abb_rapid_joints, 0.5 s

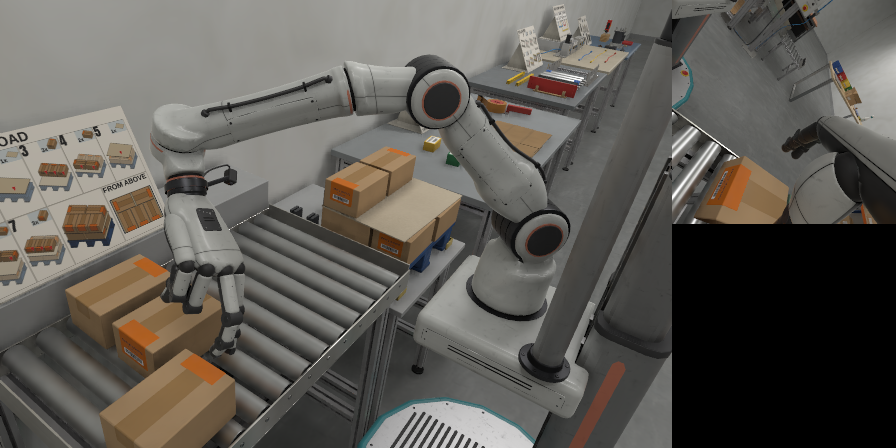R joints -43 39 69 -108 -102 68, 424 537 264, 7 35 -93, -99 16 -2, 135, tips 21 -12 176, 34 145 178, 9 145 178, -14 57 94, -31 55 84. Torso joints 505. Base. Camera -65 935 816, 45 -73 -51, -82 -56 9
MoveAbsJ [-42.7,38.5,69.4,-108.4,-101.6,67.6], vmax, fine, tool0;
g_MoveTo 135.3;
Set_thumb [21.3,-11.6,176.4];
Set_index [33.9,144.9,178.1];
Set_middle [8.8,145.1,177.9];
Set_ring [-13.8,56.9,93.7];
Set_little [-30.5,55.1,84.4];
Set_torso [505.0];
Set_base [0.0,0.0,0.0];

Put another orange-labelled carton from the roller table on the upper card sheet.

MoveAbsJ [-46.8,52.8,53.6,-104.7,-107.0,63.7], vmax, fine, tool0;
g_MoveTo 135.5;
Set_thumb [21.4,-11.6,176.6];
Set_index [34.0,145.1,178.0];
Set_middle [8.8,145.6,177.8];
Set_ring [-13.9,56.8,93.8];
Set_little [-30.3,55.1,84.5];
